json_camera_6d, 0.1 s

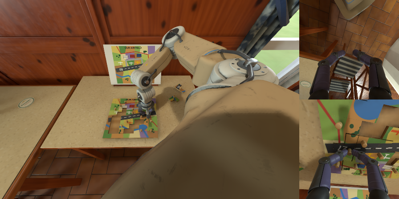R -22 84 670, -2 49 87, -99 10 -8, 6, tips 0 -11 145, 0 12 146. L -438 444 243, 0 61 79, 37 73 -57, 18, tips 0 17 146, 0 -17 146. Base. Head -51 52. Camera 613, 0 -61 -79
{"right": {"position": [-0.022, 0.084, 0.670], "rotation": [0.125, 0.865, -0.485, -0.992, 0.098, -0.081], "gripper": 0.006, "thumb": [0.000, -0.011, 0.145], "index": [0.000, 0.012, 0.146]}, "left": {"position": [-0.438, 0.444, 0.243], "rotation": [0.930, -0.289, 0.225, 0.366, 0.734, -0.572], "gripper": 0.018, "thumb": [0.000, 0.017, 0.146], "index": [0.000, -0.017, 0.146]}, "base": [0.000, 0.000, 0.000], "head": [-0.890, 0.907]}

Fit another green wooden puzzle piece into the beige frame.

{"right": {"position": [-0.022, 0.085, 0.671], "rotation": [0.125, 0.865, -0.486, -0.992, 0.097, -0.082], "gripper": 0.000, "thumb": [0.000, -0.002, 0.141], "index": [0.000, -0.002, 0.139]}, "left": {"position": [-0.438, 0.444, 0.243], "rotation": [0.930, -0.289, 0.225, 0.366, 0.734, -0.572], "gripper": 0.018, "thumb": [0.000, 0.017, 0.146], "index": [0.000, -0.017, 0.146]}, "base": [0.000, 0.000, 0.000], "head": [-0.887, 0.907]}
